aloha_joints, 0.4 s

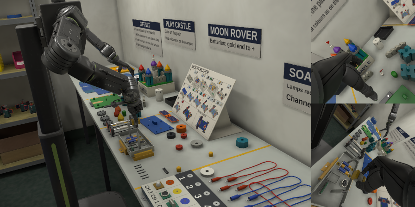R joints -60 66 15 117 99 -37 -93, 246 -335 948, 17 -3 -98, 18 98 0, 11, tips 13 23 104, 13 54 105, 6 37 53, -8 35 47, -18 35 43. L joints 77 79 -126 111 13 -24 77, 409 357 963, 0 0 -100, -98 18 0, 81, tips 13 10 103, 18 -89 104, 3 -90 105, -11 -90 102, -24 -88 86. Torso joints 921. Base. Camera -79 -1470 1451, 33 88 -35, 92 -38 -9
[1.352, 1.375, -2.194, 1.935, 0.222, -0.412, 1.349, 1.00, 0.013, 0.010, 0.103, 0.018, -0.089, 0.104, 0.003, -0.090, 0.105, -0.011, -0.090, 0.102, -0.024, -0.088, 0.086, -1.043, 1.152, 0.267, 2.039, 1.722, -0.642, -1.626, 0.13, 0.013, 0.023, 0.104, 0.013, 0.054, 0.105, 0.006, 0.037, 0.053, -0.008, 0.035, 0.047, -0.018, 0.035, 0.043, 0.921, 0.000, 0.000, 0.000]

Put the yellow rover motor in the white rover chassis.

[1.358, 1.377, -2.197, 1.938, 0.232, -0.413, 1.340, 1.00, 0.013, 0.010, 0.103, 0.018, -0.089, 0.104, 0.003, -0.090, 0.105, -0.011, -0.090, 0.102, -0.024, -0.088, 0.086, -0.767, 1.016, -0.028, 1.826, 1.696, -0.778, -1.927, 0.00, 0.014, 0.033, 0.101, 0.014, 0.043, 0.102, 0.006, 0.037, 0.053, -0.009, 0.034, 0.048, -0.018, 0.035, 0.043, 0.919, 0.000, 0.000, 0.000]
